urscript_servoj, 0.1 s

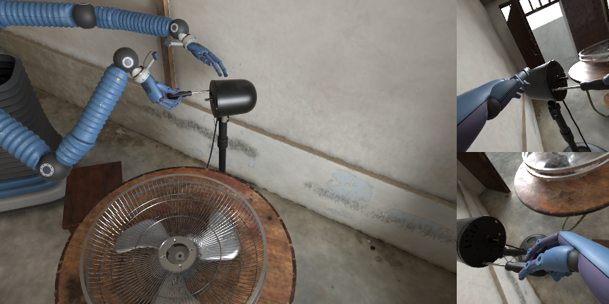R joints 65 37 -15 102 28 -105 140, 906 -434 840, 78 34 -52, -8 -77 -63, 17, tips 15 27 144, 24 56 142, 8 62 142, -9 36 58. L joints 106 -8 -78 33 112 -37 -14, 1037 -331 829, 2 -53 -85, -69 61 -40, 5, tips 62 -120 84, 26 -137 132, -5 -143 138, -21 -132 135. Torso joints 126. Camera 765 -1476 1616, 23 65 -73, 96 -29 5
servoj([1.1333, 0.6455, -0.2565, 1.7829, 0.4922, -1.8371, 2.4402]) # right
rq_move(218) # right
set_thumb([0.015, 0.027, 0.144]) # right
set_index([0.024, 0.056, 0.142]) # right
set_middle([0.008, 0.062, 0.142]) # right
set_ring([-0.009, 0.036, 0.058]) # right
servoj([1.8456, -0.1461, -1.3647, 0.5699, 1.9483, -0.6417, -0.2422]) # left
rq_move(244) # left
set_thumb([0.062, -0.120, 0.084]) # left
set_index([0.026, -0.137, 0.132]) # left
set_middle([-0.005, -0.143, 0.138]) # left
set_ring([-0.021, -0.132, 0.135]) # left
set_torso([0.126])

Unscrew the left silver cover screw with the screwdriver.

servoj([1.1591, 0.6748, -0.3517, 1.8026, 0.3866, -1.8426, 2.3963]) # right
rq_move(251) # right
set_thumb([0.018, 0.052, 0.142]) # right
set_index([0.022, 0.046, 0.138]) # right
set_middle([0.006, 0.045, 0.135]) # right
servoj([1.8449, -0.1463, -1.3643, 0.5692, 1.9483, -0.6416, -0.2431]) # left
set_thumb([0.062, -0.121, 0.084]) # left
set_ring([-0.021, -0.133, 0.135]) # left
